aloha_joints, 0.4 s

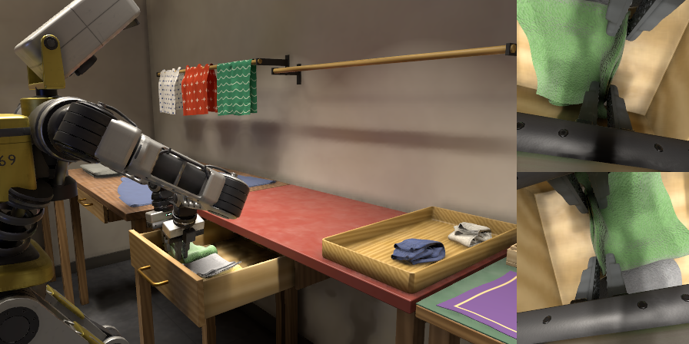R joints 60 15 -94 93 59 -60 -7, 375 65 668, 6 34 -94, 100 -4 5, 11. L joints 64 44 -96 107 63 -66 -24, 382 145 669, 5 -11 -99, -100 4 -6, 12. Torso joints 317. Base. Camera -186 -989 1130, 62 76 -18, 77 -64 -2
[1.111, 0.770, -1.677, 1.876, 1.100, -1.159, -0.415, 0.11, 1.039, 0.268, -1.636, 1.624, 1.028, -1.054, -0.116, 0.10, 0.317, 0.000, 0.000, 0.000]

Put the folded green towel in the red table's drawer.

[1.110, 0.771, -1.676, 1.875, 1.133, -1.171, -0.427, 0.28, 1.035, 0.269, -1.633, 1.629, 1.047, -1.062, -0.117, 0.27, 0.317, 0.000, 0.000, 0.000]
